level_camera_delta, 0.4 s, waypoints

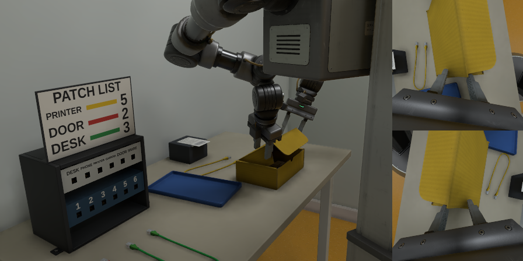R 329 375 1260, -41 90 -14, -90 -37 23, 45. L 198 375 1086, 2 90 43, 47 37 -80, 45. Base. Camera 501, -1 27 96, 100 4 0

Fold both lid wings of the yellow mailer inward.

R495454522500499494512 L474458501495501498495 B500500500
